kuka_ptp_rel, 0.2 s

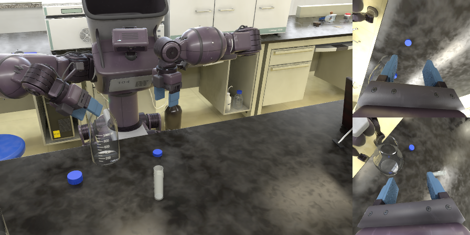R joints 137 95 -79 105 -37 74 -100, 694 -229 241, -13 68 -73, 69 59 43, 68. L joints 152 60 -82 111 -68 91 17, 644 37 221, 1 -1 -100, 92 39 0, 60. Torso joints 44. Camera 1565 -282 683, -82 32 -48, 35 94 2

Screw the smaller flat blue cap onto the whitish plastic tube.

R: PTP_REL {A1 -5.36, A2 -4.79, A3 -1.54, A4 -7.05, A5 8.54, A6 -5.76, A7 -0.30}
L: PTP_REL {A1 -0.70, A2 -0.88, A3 -3.38, A4 1.02, A5 -2.04, A6 -4.32, A7 20.73}
SET_torso({t1 1.2})
